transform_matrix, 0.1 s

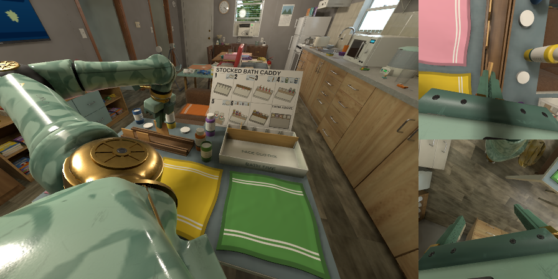R 400 -286 238, 0 0 -100, 0 100 0, 110. L 203 604 125, -15 22 -96, 81 59 1, 3. Base. Head 62 38. Camera 140 76 435, 37 70 -61, 88 -47 0
right matrix: -1.000 0.000 -0.001 0.400 0.000 1.000 -0.001 -0.286 0.001 -0.001 -1.000 0.238; gripper: 0.110
left matrix: -0.572 0.806 -0.155 0.203 0.774 0.593 0.224 0.604 0.272 0.009 -0.962 0.125; gripper: 0.003
base: 0.000 0.000 0.000
head: 1.084 0.662

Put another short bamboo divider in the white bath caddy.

right matrix: -1.000 -0.001 -0.001 0.400 -0.001 1.000 0.000 -0.286 0.001 0.000 -1.000 0.238
left matrix: -0.475 0.873 -0.114 0.228 0.845 0.488 0.219 0.593 0.247 0.008 -0.969 0.144; gripper: 0.000
head: 1.083 0.662
